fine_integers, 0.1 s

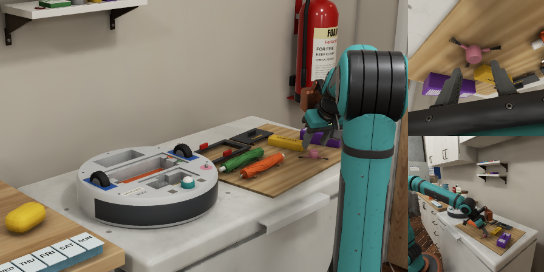R 475 -466 53, 47 -24 -85, 45 89 0, 46. Camera -509 1039 684, 64 -69 -33, -73 -68 1
47465,-46635,5258,5983,25275,-1756,4634

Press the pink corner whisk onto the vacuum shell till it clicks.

47510,-46585,3885,5982,25276,-1753,4634
